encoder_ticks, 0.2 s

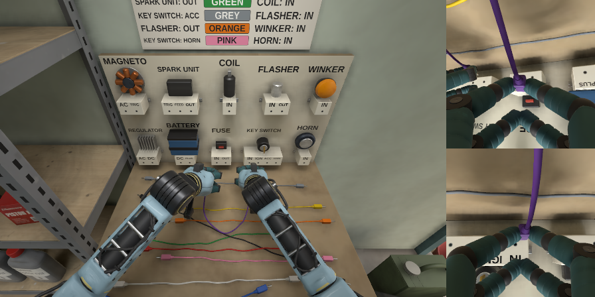R joints 19 4 -31 93 -17 -60 -54, 625 -86 887, 83 0 -56, 0 100 0, 4, tips 19 -6 130, 19 14 131, -19 4 129, -19 -4 130. L joints 23 16 -38 110 7 -69 -65, 565 41 938, 74 -27 -62, 34 94 0, 6, tips 18 10 130, 19 -12 131, -19 -5 130, -19 5 130. Torso joints 712. Base. Head 0 41. Camera 139 0 1420, 75 0 -66, 0 -100 0
2267,2093,1700,3103,1850,1370,1437,4,19,-6,130,19,14,131,-19,4,129,-19,-4,130,2306,2233,1617,3305,2129,1260,1313,6,18,10,130,19,-12,131,-19,-5,130,-19,5,130,712,0,0,2048,2049,2513

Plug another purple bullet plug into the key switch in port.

2270,2093,1701,3093,1854,1377,1439,0,19,26,104,19,-35,85,-19,-37,86,-19,37,85,2306,2233,1617,3306,2129,1259,1313,0,19,-7,122,18,17,114,-19,18,115,-19,-18,115,712,0,0,2048,2050,2513
